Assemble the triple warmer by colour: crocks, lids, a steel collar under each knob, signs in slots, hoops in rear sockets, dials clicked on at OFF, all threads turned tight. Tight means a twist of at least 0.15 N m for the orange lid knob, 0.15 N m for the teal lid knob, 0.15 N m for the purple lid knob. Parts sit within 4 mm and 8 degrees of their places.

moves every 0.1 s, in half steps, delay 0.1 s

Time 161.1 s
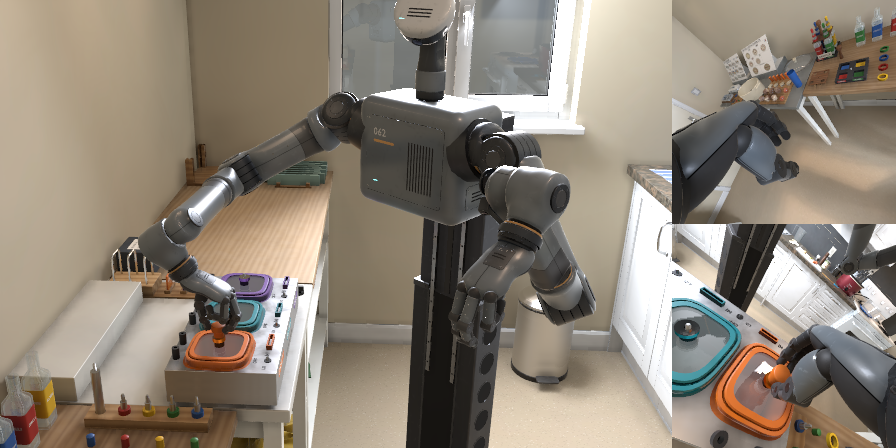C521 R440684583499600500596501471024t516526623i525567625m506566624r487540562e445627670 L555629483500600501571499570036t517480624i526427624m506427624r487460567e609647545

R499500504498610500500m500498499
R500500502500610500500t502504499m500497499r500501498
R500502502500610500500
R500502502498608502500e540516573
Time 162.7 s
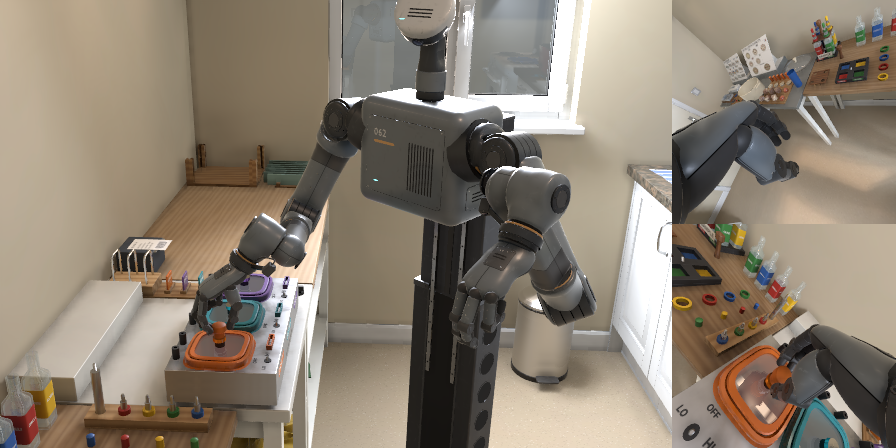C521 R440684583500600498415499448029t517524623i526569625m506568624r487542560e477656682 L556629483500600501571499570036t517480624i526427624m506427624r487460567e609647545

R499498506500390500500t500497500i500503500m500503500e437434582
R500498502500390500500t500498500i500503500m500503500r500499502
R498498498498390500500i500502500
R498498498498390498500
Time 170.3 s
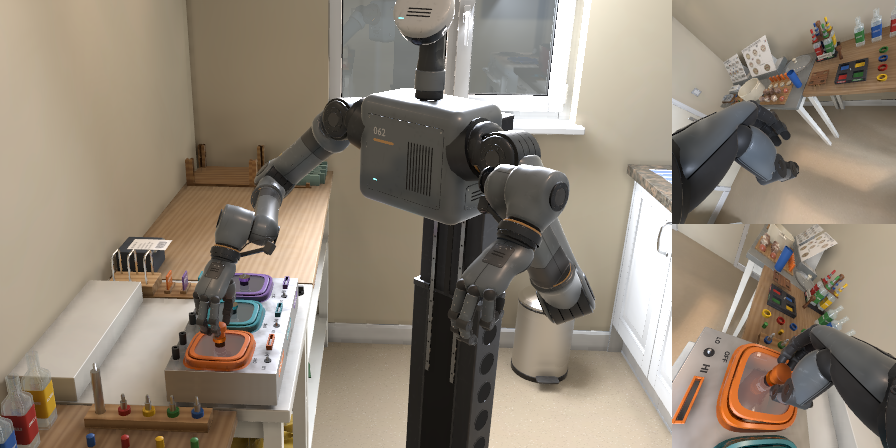C521 R441684583499600499480499402034t517522623i526572625m506572625r487541561e458635697 L555629483500600501571499570036t517480624i526427624m506427624r487460567e609647545

R494500501498398498500r500499505
R494498501500400498500e448450456
R496496499500398498500r500500502
R501496496500392498500
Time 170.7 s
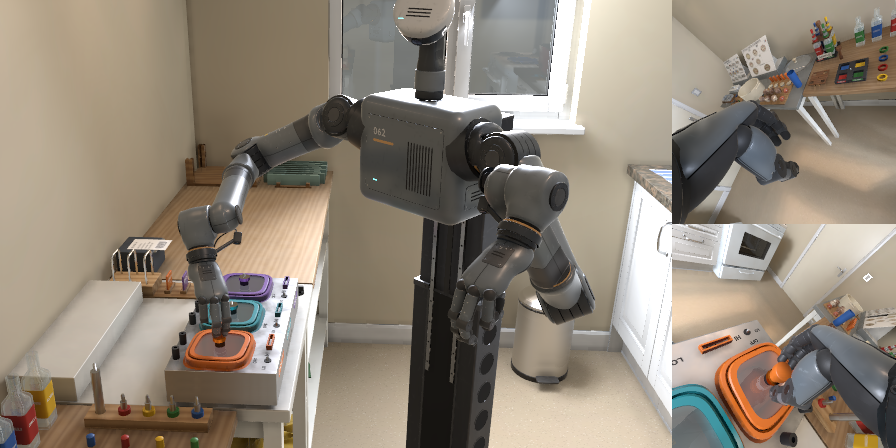C521 R439684584499600499552500415035t516521623i526573625m506573624r487540566e447623689 L555629483500600501571499570036t517480624i526427624m506427624r487460567e609647545

R503498494500388498500i500499500
R503498494500388498500t500501500m500499500
R501498496500388498500t500505500i500495500m500496500
R501498496502390498500
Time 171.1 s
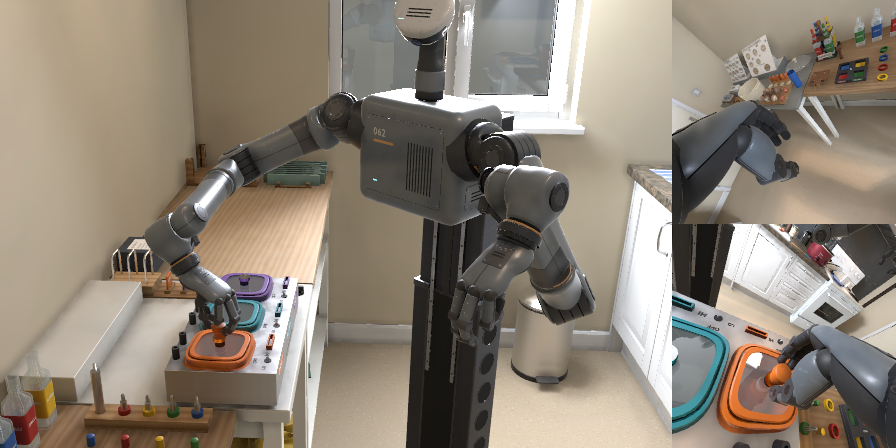C521 R439685583499600498598501480033t516522623i526572625m506572624r487541566e443623668 L555629483500600501571499570036t517480624i526427624m506427624r487460567e609647545

R503498496502422498500t500504500i500495500m500496500
R502498498502464500500t500504500i500501500m500496500
Rm500496500
Rt500501500i500498500m500501500
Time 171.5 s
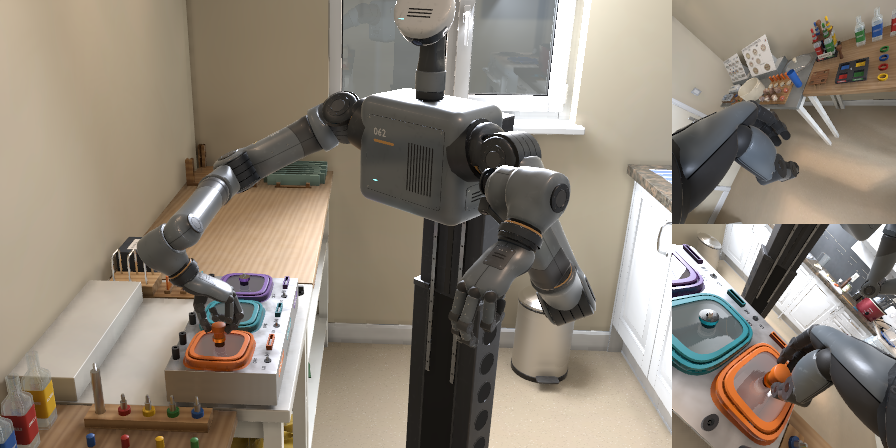C521 R440685583499600499599501516026t516526624i526570625m506567624r487541566e443623658 L556629483500600501571499570036t517480624i526427624m506427624r487460567e609647545

Rt501503499i500496499m500500499r500500498
Rr500500497
R500500500500514500500i500496499m500497499
R500500500500554500500i500497500r500500497
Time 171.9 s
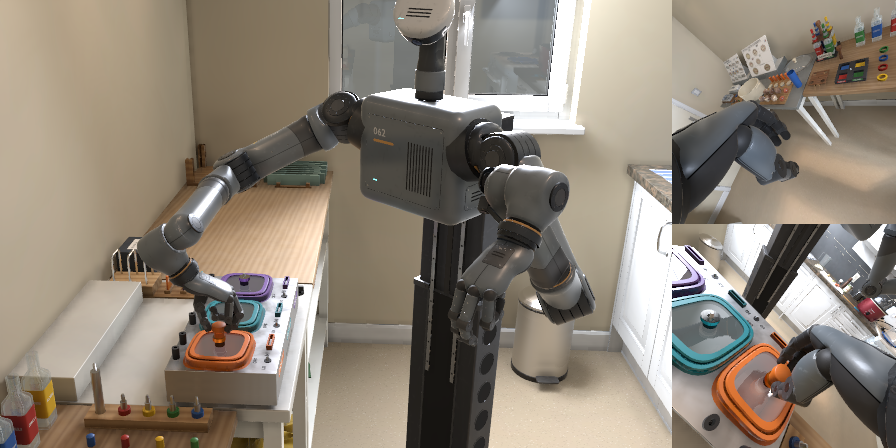C521 R440685583499600499600501506025t517527623i525568624m506567624r487541563e443623659 L556629482500600501571499570036t517480624i526427624m506427624r487460567e609647545

R500498502500592500500m500498500
R499498506498608500500t500503500e507502602
R499500506498610500500t500504499r500501499
R500500502500610500500i500497499r500501499
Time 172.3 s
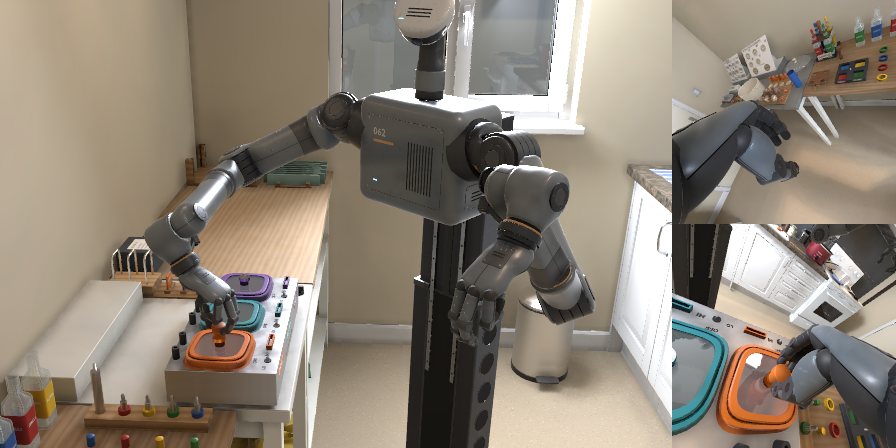C521 R440684583499600499581500441024t516527623i525569625m506568624r487541562e444624679 L555629483500600501572499570036t517480624i526427624m506427624r487460567e609647545

R500502502500610500500i500496499m500497499r500501498
R500502500498606502500e537518576
R502500500498606502500e554548561
R502500500498604500500
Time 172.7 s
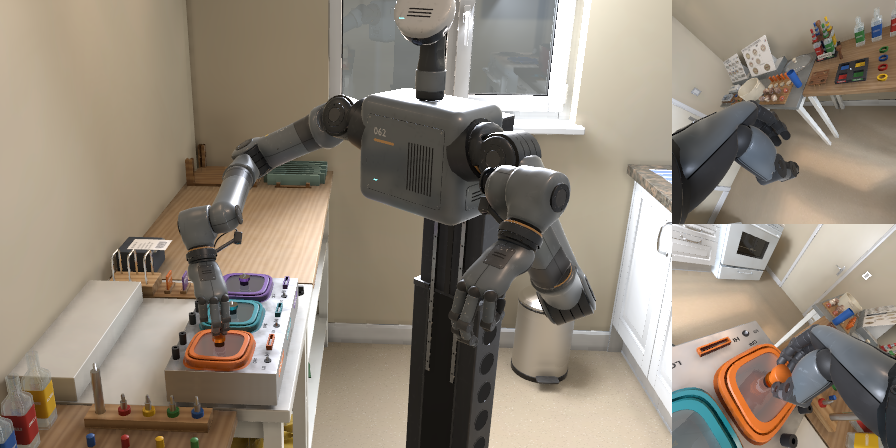C521 R440684583500600499514499401024t516527623i525568625m506567624r487542560e452628695 L556629483500600501571499570036t517480624i526427624m506427624r487460567e609647545

R502500498498604500500t501504500i500497500m500498500e573582513
R503502496500606502500
R505502497500610502500
R505502497500610502500
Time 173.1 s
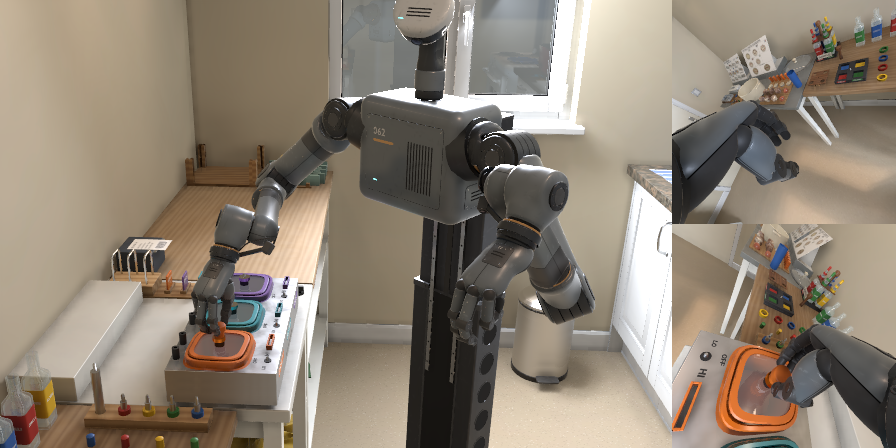C521 R440684583501600497440498420024t516526624i525567625m506567624r487542560e468646693 L555629483500600501571499570036t517480624i526427624m506427624r487460567e609647545

R503502496502612502500t501504499i500498499m500499499
R501502496502610500500t500501500i500499500m500499500e553556403
R503502496502596500500t500499500i500501500m500501500
R502500498502520502500t500499500i500502500
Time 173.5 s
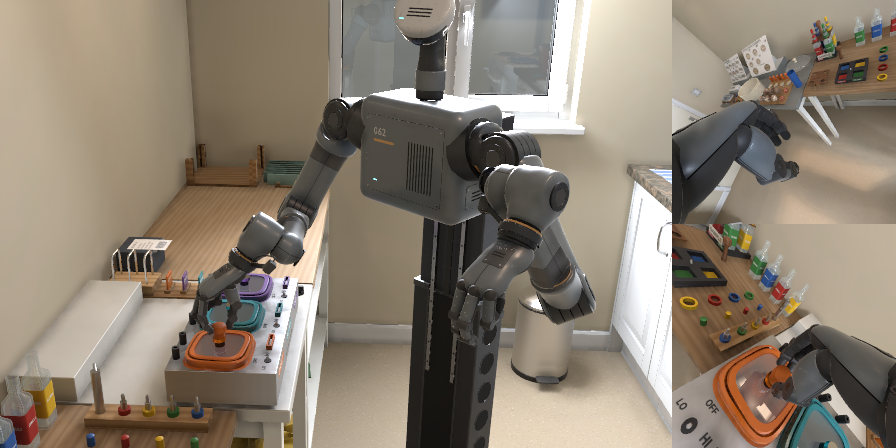C521 R440684582500600496401500488026t515525624i525568625m506568625r487542560e480658675 L556629483500600501571499570036t517480624i526427624m506427624r487460567e609647545

R502500500502438502500t501498500i500503500m500502500
R499500504502398500500t500497500i500503500m500502500e448452591
R499500508502390500500t500496500i500504500m500504500
R499500506500388500500i500504500r500500501
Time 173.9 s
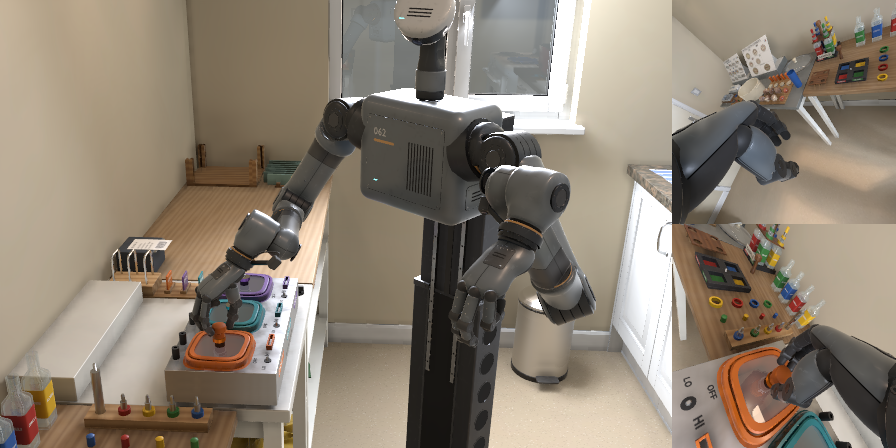C521 R440684583499600498427498432031t516523624i526571625m506570625r487542560e471650690 L556629483500600501571499570036t517480624i526427624m506427624r487460567e609647545

R498500500500390500500t501498500i500502500r500499504
R496498497500392500500r500499505
R496498499500394498500r500499505
R495498503500394498500
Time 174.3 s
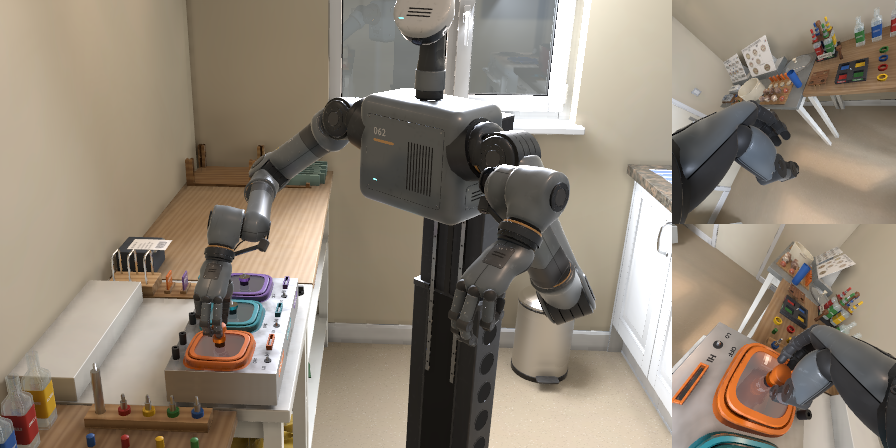C521 R440684583499600499498499400035t516521624i526573625m506572625r487541564e455631696 L556629483500600501571499570036t517480624i526427624m506427624r487460567e609647545

R493498503500394498500r500500502
R496498499498394498500r500500501
R501496496498390498500i500499500
R503498494500388498500
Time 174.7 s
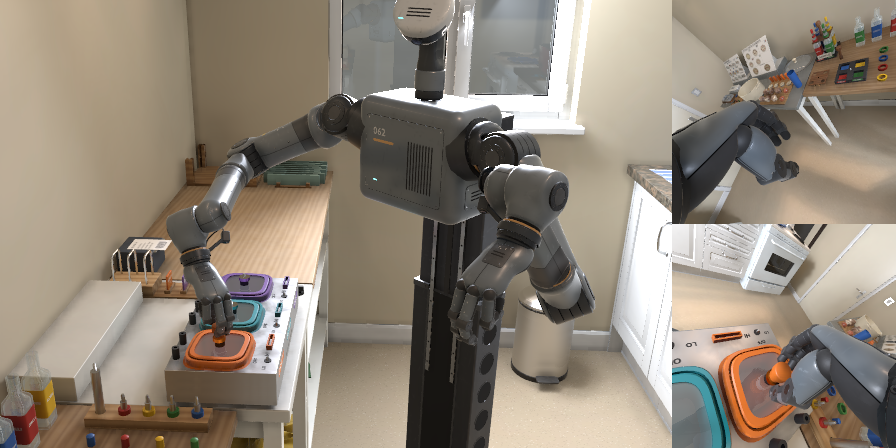C521 R439685584499600499569500428035t517521624i526573625m506572625r487540566e445623684 L555629483500600501571499570036t517480624i526427624m506427624r487460567e609647545

R501498494500388498500t500502500i500497500m500498500
R503498496502388498500t500505500i499494500m500495500
R502498498502394500500i499494500m500495500
R500498498502462500500t500505500i499493500m500495500
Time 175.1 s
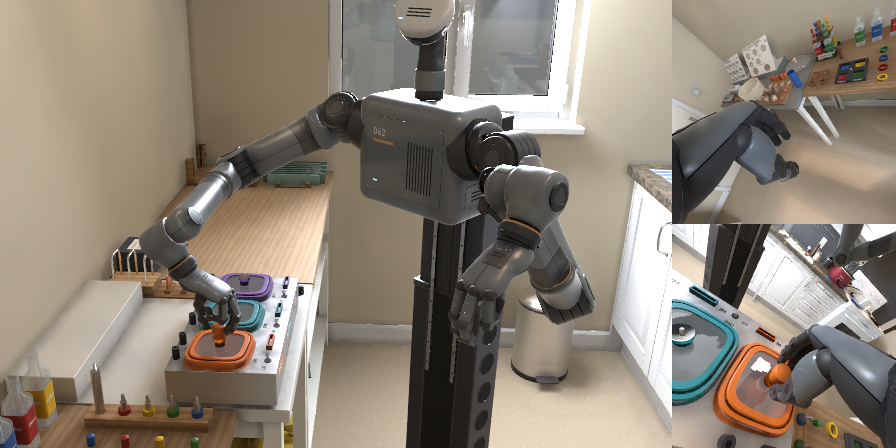C521 R439685583499600498600501501028t517525624i526569625m506569625r487540566e443623662 L555629483500600501571499570036t517480624i526427624m506427624r487460567e609647545

R500498500502548500500t500504500i500499499m500495500
R499500504500596500500t500501500i500496499m500499500
R499500506498610500500t501504499i500495499m500499499r500500498
R499500506500610500500r500500497
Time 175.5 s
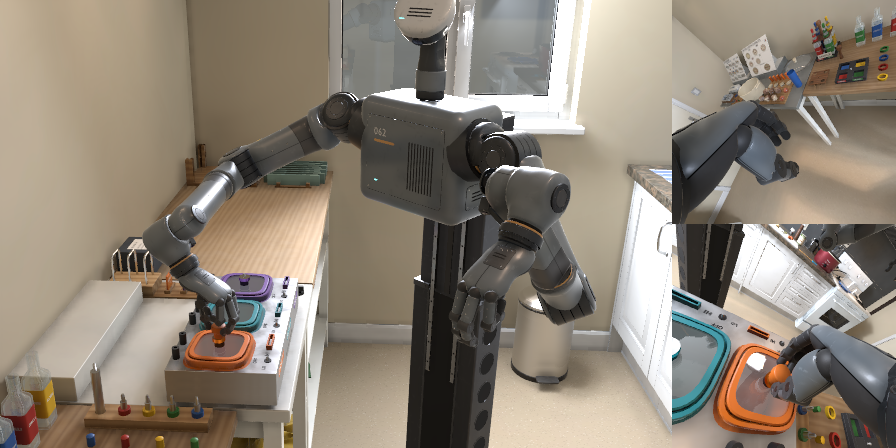C521 R440685583499600499585500448025t516526624i525568625m506567625r487540566e444625677 L556629483500600501571499570036t517480624i526427624m506427624r487460567e609647545

R500500502500610500500m500498499
R502502500500610500500m500497499r500500497
R504500501498606500500r500500497e545532565
R504500501498604500500
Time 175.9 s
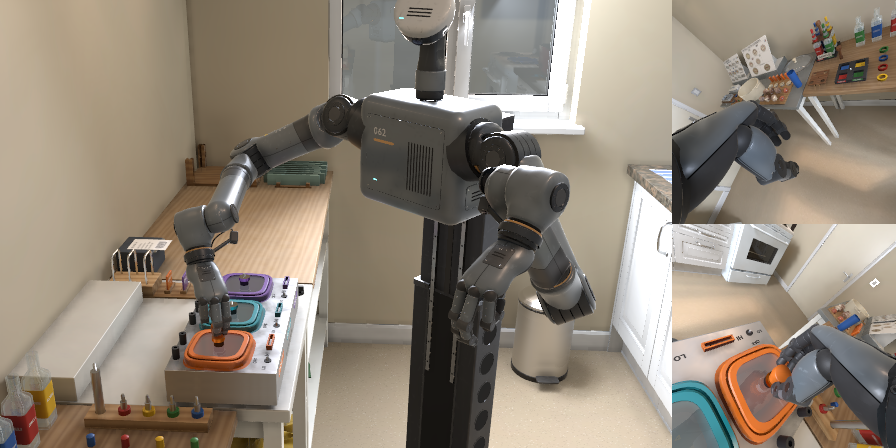C521 R440684583500600499513499401024t516526623i525567625m506567624r487541562e451627694 L556629483500600501572499570036t517480624i526427624m506427624r487460567e609647545

R504500499498604500500t501504499i500497499r500501498e571580523
R504500499498606502500
R503500496500608502500
R503500496500612502500
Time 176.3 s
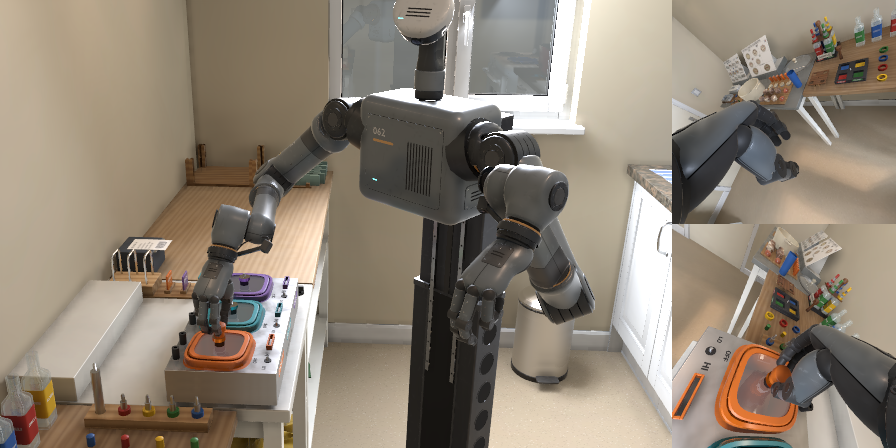C521 R440684583501600498438499421024t516526623i525567625m506567624r487542560e466644694 L555629483500600501571499570036t517480624i526427624m506427624r487460567e609647545

R503500496500612502500m500498499r500500499
R503502496500612500500t501502500i500499500m500499500
R503500494502610500500t500499500i500501500m500501500r500500501e550548394
R505500497502582500500r500500501
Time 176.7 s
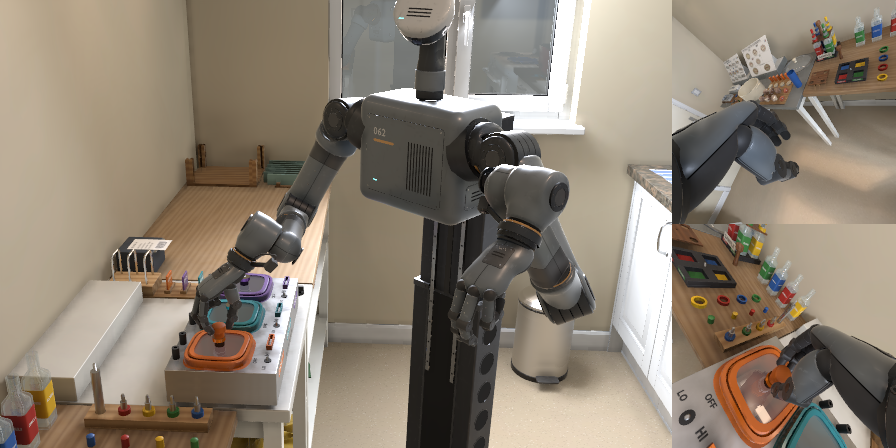C521 R440684583500600497401500489026t516525623i525568625m506568625r487541560e480658676 L555629483500600501571499570036t517480624i526427624m506427624r487460567e609647545

R505500497502538502500t500498500i500502500m500502500
Rt500497500i500502500m500502500
R502500502502502500500t500496500i500504500m500502500
Rm500503500
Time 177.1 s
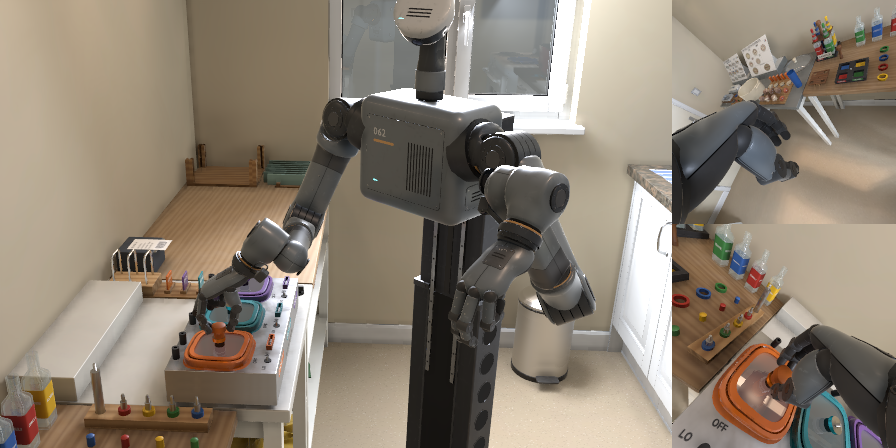C521 R440684583499600497400499499032t516522623i526571625m506571625r487541561e482659671 L555629483500600501571499570036t517480624i526427624m506427624r487460567e609647545

Ri500503500
R500500498500470500500r500499503
R500500500500426500500r500499504
R499500506500400500500r500499505e451458598
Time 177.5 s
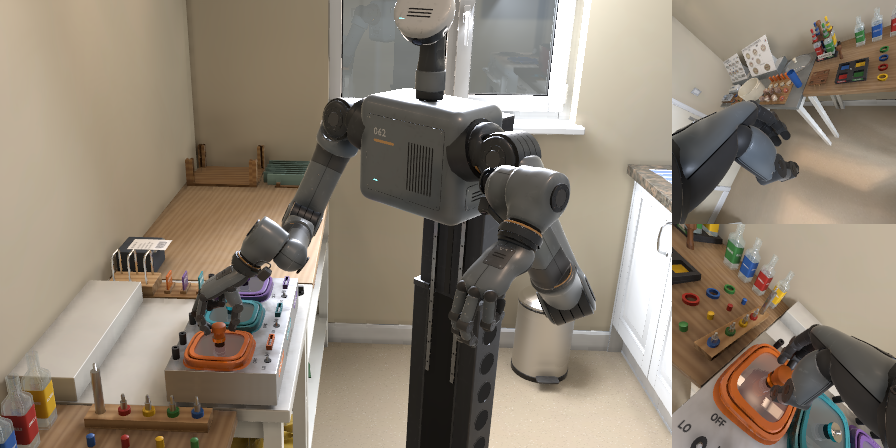C521 R440684582499600498404499473035t516521623i526573625m506573625r487541563e479658678 L556630482500600501571499570036t517480624i526427624m506427624r487460567e609647545

R499498508500392500500
R497498506498388500500r500500502
R498498502498390498500r500500501
R498498500500392500500
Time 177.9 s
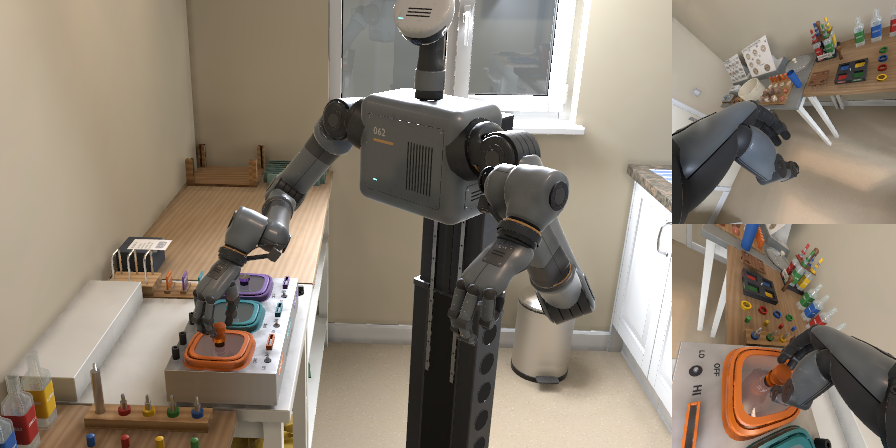C521 R440684583500600499462499407035t516521623i526573625m506573625r487540566e466644695 L555629483500600501572499570036t517480624i526427624m506427624r487460567e609647545

R496496499498394500500
R496498501498396498500
R493496503500396498500
R496496501500394498500
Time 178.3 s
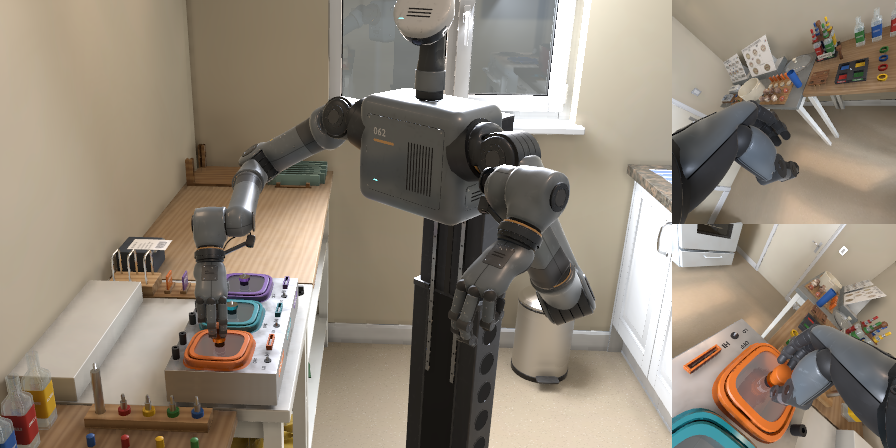C521 R440685584499600500529500404035t516521623i526573625m506573625r487540566e450626693 L555629483500600501571499570036t517480624i526427624m506427624r487460567e609647545

R498496498498392498500
R501496494498390498500
R501498496500388498500
R501498496500388498500t501505500i499493499m500494499
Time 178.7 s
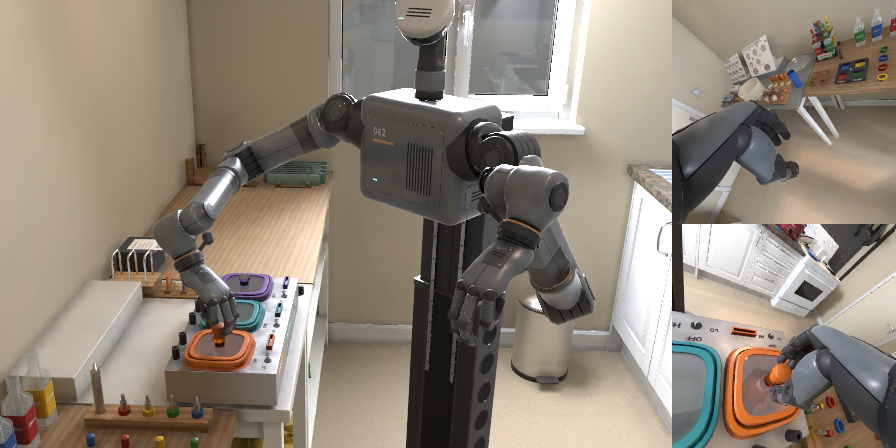C521 R440685583499600499589500455035t516521623i526573625m506573625r487540566e444624675 L555629483500600501571499570036t517480624i526427624m506427624r487460567e609647545

R501498496500388498500
R500496498502432500500m500495500
R502496500502516500500t500503500i500501500m500496500
R501500504500582500500t500501500i500499500m500501500
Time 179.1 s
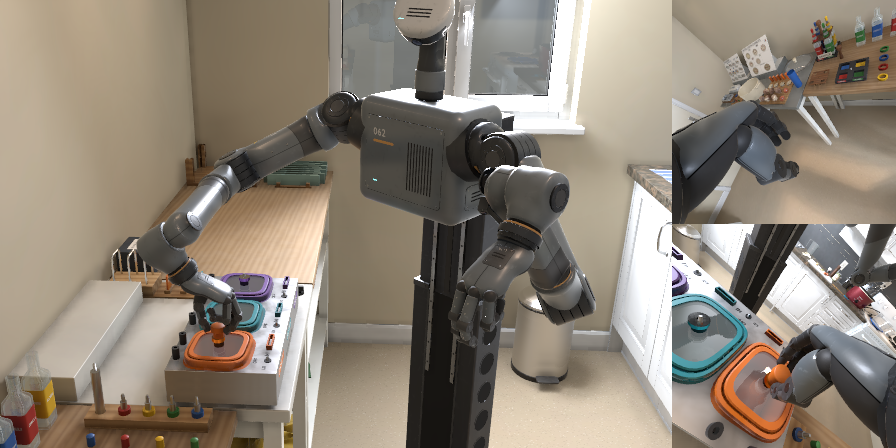C521 R440685582499600499599501484026t516525624i525569625m506566624r487540566e443624664 L556630482500600501571499570036t517480624i526427624m506427624r487460567e609647545

R499500508500606500500t500504499m500500499r500500498
R499498506500610500500t501505499i500496499m500499499r500500497
R500498502498610500500
R502500500498610502500m500496499r500500497
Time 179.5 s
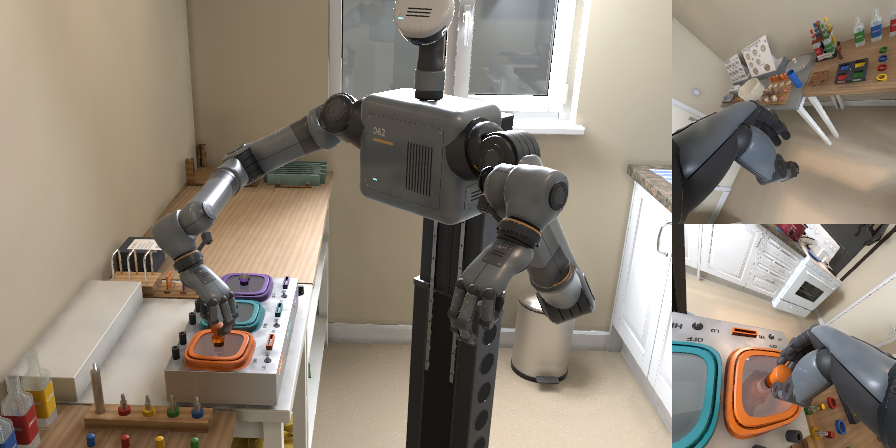C521 R440685584500600499556500417024t516527623i525567624m506568624r487540564e446625685 L555629483500600501572499570036t517480624i526427624m506427624r487460567e609647545

R502500498500608502500i500497500r500500497e541522575
R502500498498604500500e557552553
R502500500496606499500r500501498
R504500499498606502500
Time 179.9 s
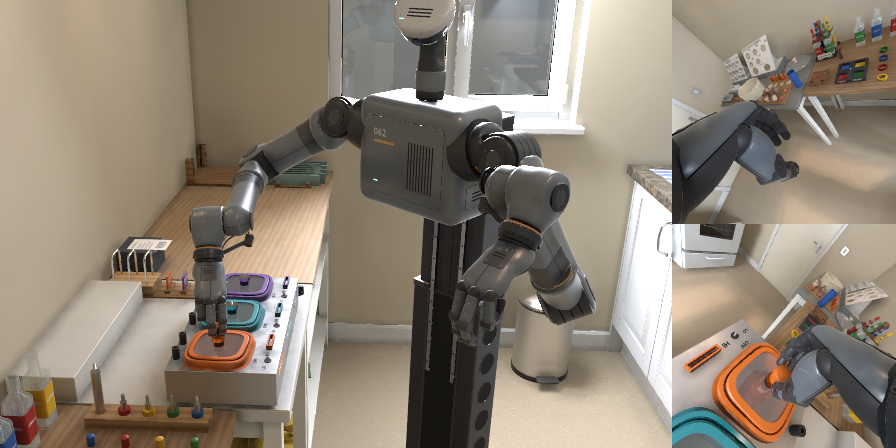C521 R440684583500600499491499400024t516526623i525567625m506567624r487541561e457634696 L555629483500600501571499570036t517480624i526427624m506427624r487460567e609647545

R504500499500608502500
R503500496500612500500
R503500496500610502500
R503500496500610502500t500502500i500499500m500498500
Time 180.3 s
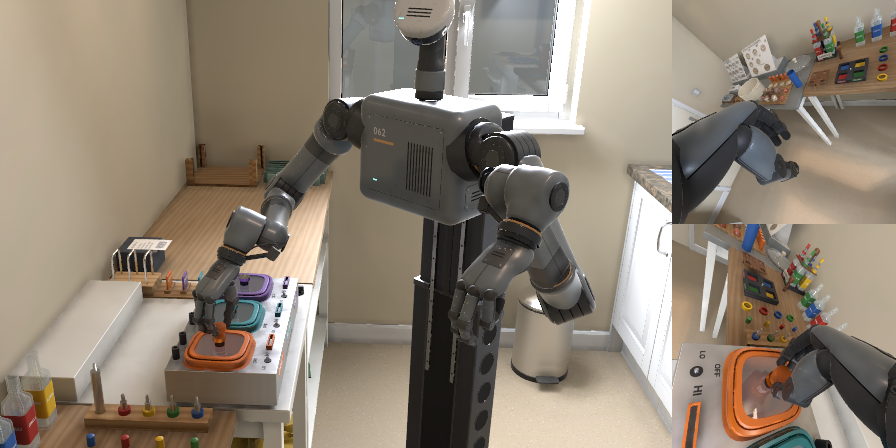C521 R440684583500600498422499438024t516526623i525567625m506567624r487541560e473651689 L555629483500600501571499570036t517480624i526427624m506427624r487460567e609647545

R503500496500610502500t500501500i500499500m500499500
R502500498502584500500t500499500i500501500m500501500
R502500498502506500500i500502500m500502500
R502500502502434502500t501498500i500503500m500502500e466474564
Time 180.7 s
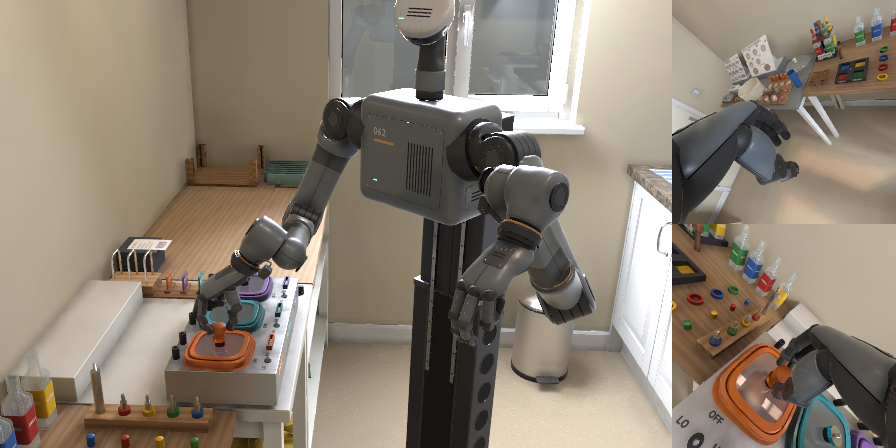C521 R440685582500600498402500481027t516525623i525568625m506569625r487541560e480658676 L556630482500600501571499570036t517480624i526427624m506427624r487460567e609647545

R499498506500404502500t500497500i500503500m500502500
R499498506500398500500t500497500i500503500m500503500
R497498504500396498500i500503500m500502500r500500501
R498498500500398498500t500498500r500499504
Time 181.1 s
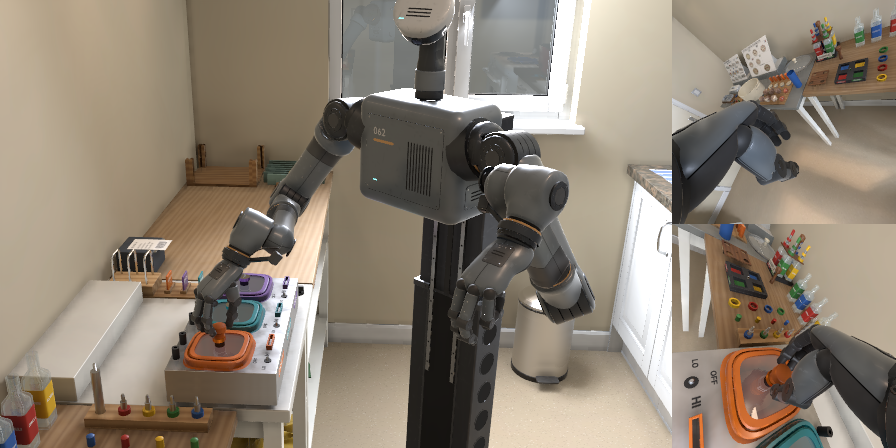C521 R440684584500600499440499420033t516523623i526572625m506572625r487541560e469647693 L555629483500600501572499570036t517480624i526427624m506427624r487460567e609647545

R498498498498398500500e422408535
R498498502498398500500r500499504
R493498503498398498500r500500503e429418485
R494498501500398498500
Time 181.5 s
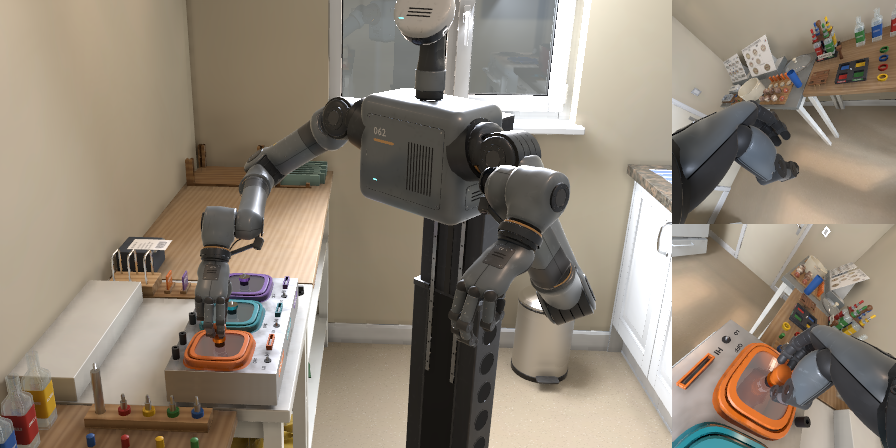C521 R440685584499600499522499402035t516521623i526573625m506572625r487540566e453629695 L555629483500600501571499570036t517480624i526427624m506427624r487460567e609647545

R496496497500400498500
R499496496500398498500t501504500i500495500m500496500r500500501
R501496496498396498500i499494500m500495500
R503498496498420498500t501504500i499494500m500495500
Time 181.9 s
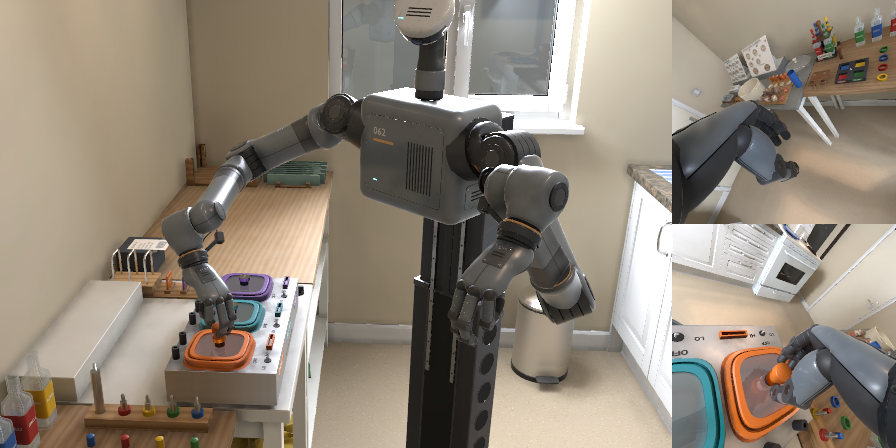C521 R440685583499600499577500436029t517524623i526570625m506569625r487540567e445624681 L555629483500600501571499570036t517480624i526427624m506427624r487460567e609647545

R502498498500498498500t500504500i500499499m500495500
R502498502502568500500t500499500i500498499m500499500
R501498506500596500500t500504499i500496499m500499499r500500498
R501500504500602500500m500499499r500500497
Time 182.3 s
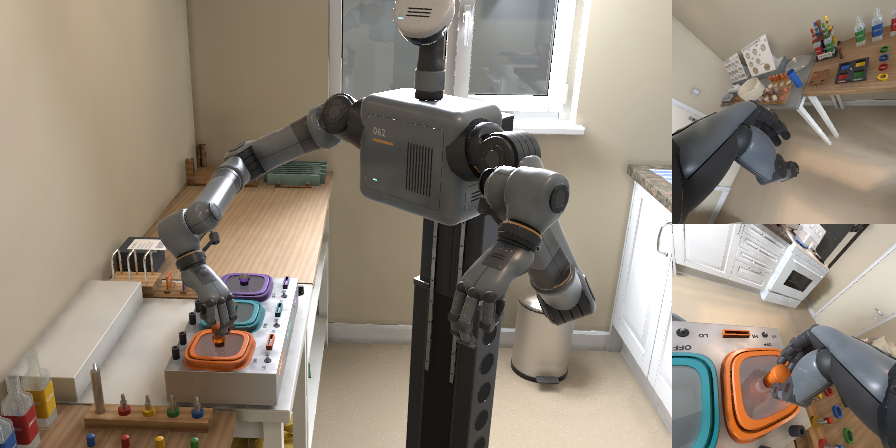C521 R440685583499600499555500417026t517525623i525567624m506567625r487540566e447624687 L555629483500600501571499570036t517480624i526427624m506427624r487460567e609647545

R502500500498602500500t501505499m500497499e537520562
R503500496498598502500t501503500r500500497
R503500496498598500500r500500497e561570523
R504500499498602500500
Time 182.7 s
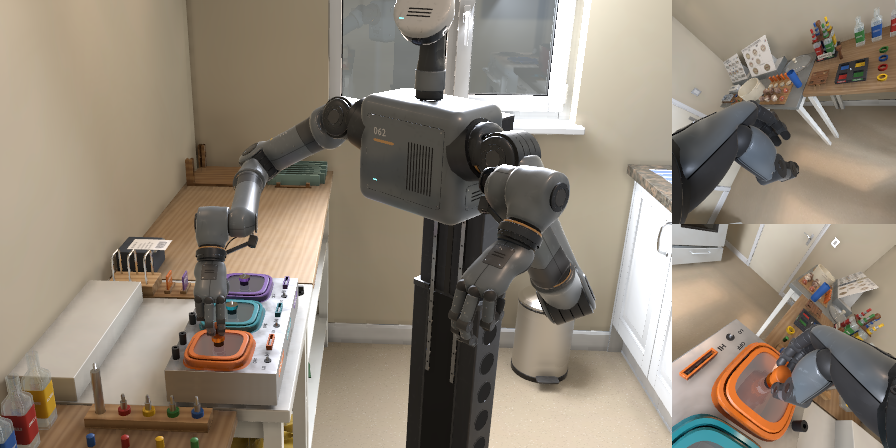C521 R440684583501600498475499403024t516525623i525566624m506567625r487540562e456632697 L555629483500600501571499570036t517480624i526427624m506427624r487460567e609647545

R504500499500604502500t501505499m500497499r500501498
R502500498500602502500r500501498
R503502496500604502500
R501502496502604500500t501503500m500497499
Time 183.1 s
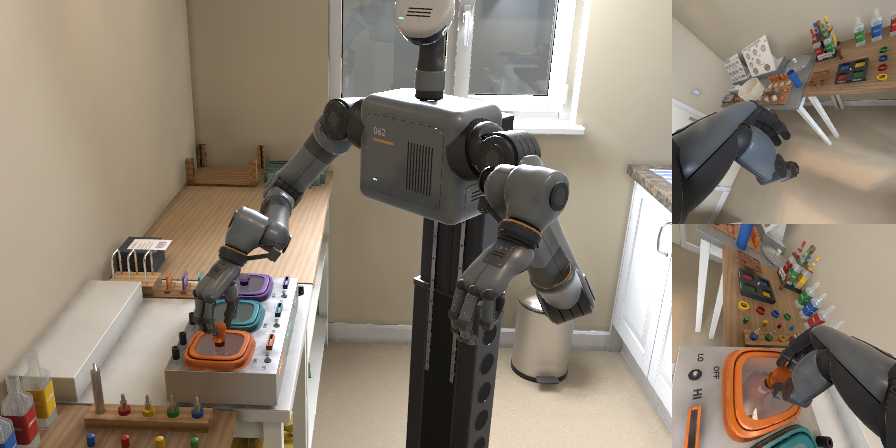C521 R440684583500600497415499447024t516526623i525566624m506568625r487541560e471650689 L556629483500600501571499570036t517480624i526427624m506427624r487460567e609647545

R500500498502604500500t500501500i500499500m500499500r500500501
R502500500502594502500t500499500i500501500m500499500e538536409
R504500501502556502500t500498500i500503500m500501500
R502500500502520500500t500497500i500503500m500501499
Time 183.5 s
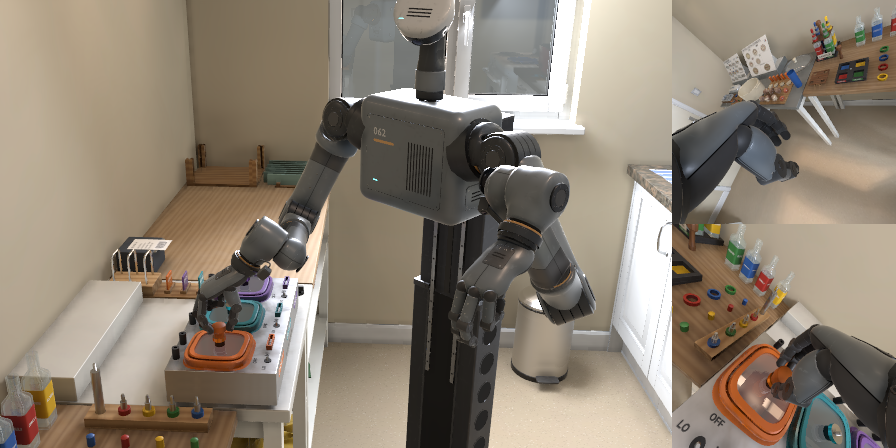C521 R440684582499600497400499498027t516525623i525567624m506570625r487541561e480659672 L555629482500600501571499570036t517480624i526427624m506427624r487460567e609647545

R502500502t500497500i500504500m500502499
Rt500497500i500504500m500503499
hold
Rt501498500i500502500m500502500r500499503
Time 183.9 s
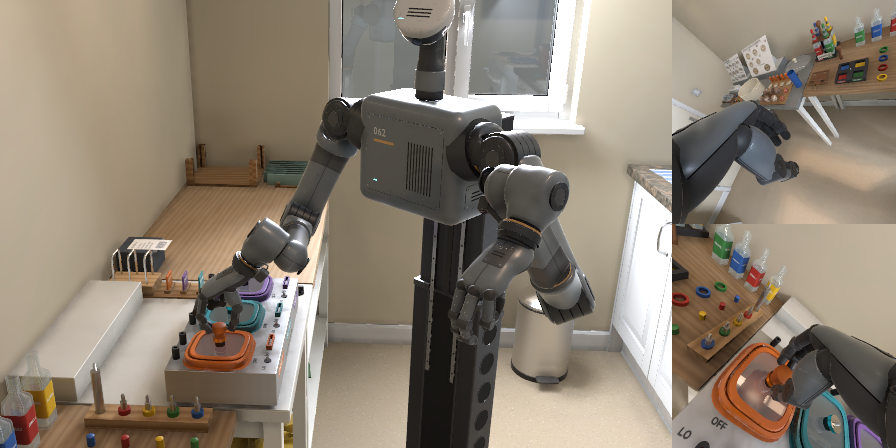C521 R440684583499600497400499498033t516522623i526571624m506572624r487541561e480659672 L555629483500600501571499570036t517480624i526427624m506427624r487460567e609647545

R500500500500474500500t501499500r500499504
R500500502500434500500i500501500r500499504
R499498506500408500500r500500503e456460588
R499498506498402500500
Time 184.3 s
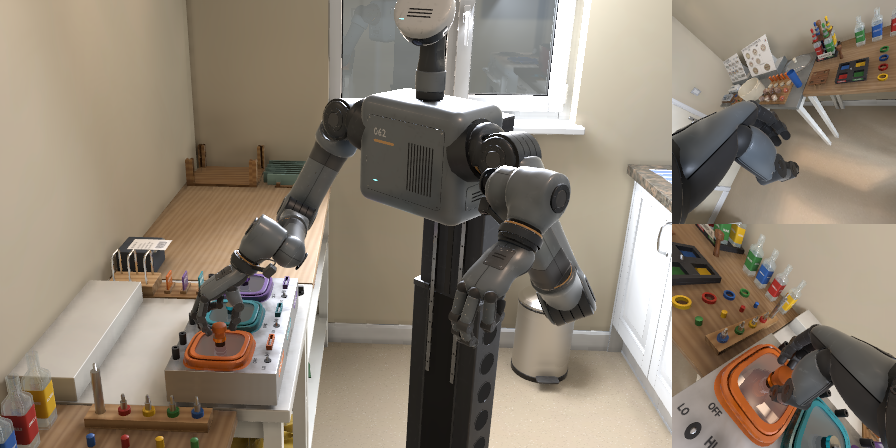C521 R441684583499600498409499458035t517521623i526572624m506573624r487540565e475654683 L556629483500600501571499570036t517480624i526427624m506427624r487460567e609647545

R497498504498402500500
R498498502500402500500r500500501
R498498500498426500500
R498498500498466500500
